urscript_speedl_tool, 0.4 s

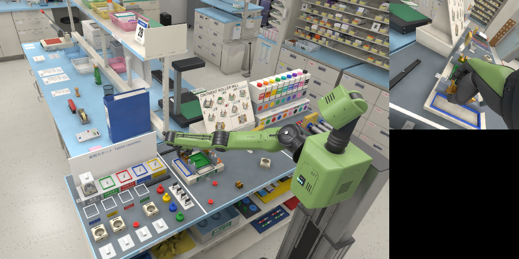R -9 1107 1272, -8 99 12, 84 1 54, 32, tips 15 23 124, 24 70 125, 6 70 125, -10 40 66. Base. Camera 1209, 3 58 81, 100 -5 0

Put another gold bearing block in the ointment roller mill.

speedl(in_tool([0.016, 0.000, -0.111, 0.00, 0.00, 0.00]), a=5)
rq_move(169)
set_thumb([0.000, 0.000, 0.000])
set_index([0.000, 0.000, 0.000])
set_middle([0.000, 0.000, 0.000])
set_ring([0.000, 0.000, 0.000])
set_base([0.000, 0.000, 0.000])
